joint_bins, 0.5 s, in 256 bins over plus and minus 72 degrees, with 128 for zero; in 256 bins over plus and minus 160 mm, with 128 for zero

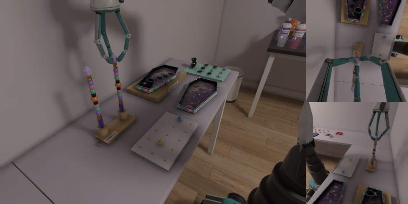R joints 109 16 -87 90 103 -97 -82, 601 36 277, 0 0 -100, -92 39 0, 18, tips 0 -14 199, 14 8 199, -14 9 199. Torso joints 295. Camera 167 430 492, 47 -67 -57, -83 -56 -3

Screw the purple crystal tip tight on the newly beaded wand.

133 128 120 128 133 135 233 4 128 128 128 128 128 128 128 128 128 130
